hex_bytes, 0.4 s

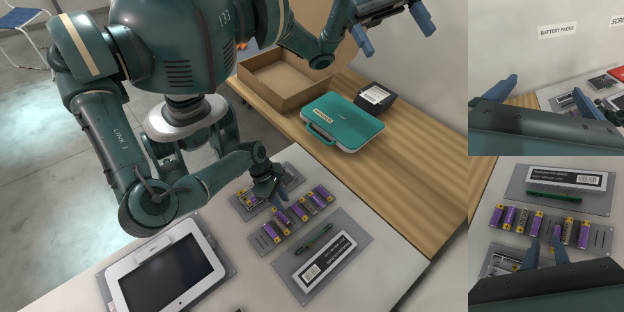R 152 662 316, 50 82 -28, -49 -1 -87, 26. L 340 246 483, 27 32 -91, -94 28 -19, 110. Base. Camera 722, 1 80 60, 100 -1 0

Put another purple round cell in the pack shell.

75284E7936187F0AD9C37800800800800800800000800800800
